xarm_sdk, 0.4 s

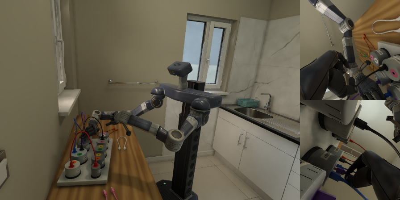R 692 -233 957, 93 27 -26, -28 96 2, 0, tips 15 38 124, 17 51 125, 7 45 63, -10 43 56, -22 42 51. L 532 -177 1043, 49 -74 -47, 83 55 0, 15, tips 17 -25 107, 17 -68 108, 7 -44 74, -10 -40 66, -21 -39 59. Base. Camera 983 810 1504, -61 -75 -26, -79 61 6
right.set_servo_cartesian([692.1, -233.2, 957.5, 176.6, 74.8, -167.3])
right.set_gripper_position(0)
right.move_thumb(15.0, 37.8, 124.4)
right.move_index(16.6, 51.0, 125.5)
right.move_middle(6.7, 45.1, 62.8)
right.move_ring(-10.1, 42.9, 55.9)
right.move_little(-21.9, 42.0, 50.7)
left.set_servo_cartesian([532.2, -177.5, 1043.1, -179.9, 61.9, 123.5])
left.set_gripper_position(137)
left.move_thumb(17.1, -25.5, 106.7)
left.move_index(17.1, -68.0, 108.0)
left.move_middle(6.5, -43.8, 74.1)
left.move_ring(-10.2, -40.3, 66.1)
left.move_little(-21.3, -39.4, 59.1)
base.move(0.0, 0.0, 0.0)

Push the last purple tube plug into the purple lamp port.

right.set_servo_cartesian([691.4, -236.5, 939.7, 176.2, 74.4, -167.7])
right.move_thumb(18.1, 62.5, 113.8)
right.move_index(21.7, 26.4, 113.3)
right.move_middle(6.7, 45.1, 62.7)
right.move_ring(-10.2, 43.1, 55.8)
right.move_little(-21.6, 41.9, 50.7)
left.set_servo_cartesian([532.5, -177.8, 1043.0, -179.9, 61.8, 123.5])
left.set_gripper_position(142)
left.move_thumb(17.3, -24.9, 106.5)
left.move_index(17.0, -67.9, 108.0)
left.move_middle(6.5, -43.8, 74.3)
left.move_ring(-10.3, -40.3, 66.0)
left.move_little(-21.6, -39.5, 58.5)
